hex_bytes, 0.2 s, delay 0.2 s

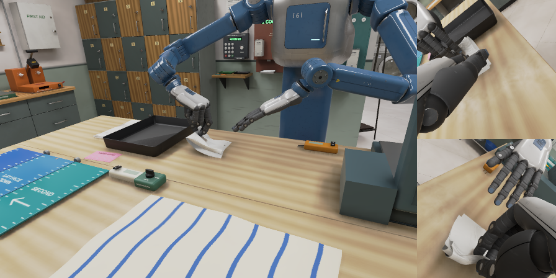R -55 348 982, 2 100 -1, 94 -2 -34, 0, tips 20 58 176, 34 76 178, 8 79 177, -14 61 80, -31 59 72. L 238 358 911, 0 100 0, 94 1 -35, 42, tips 79 -147 105, 38 -204 137, 7 -218 145, -25 -206 138, -56 -174 120. Camera 417, -1 37 93, 100 4 0

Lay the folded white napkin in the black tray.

8426AF74881B7FF864FFF8008008008008008008008008008008008008008008007FF800800800800800B1A800800800800800800800800800800800800800800800
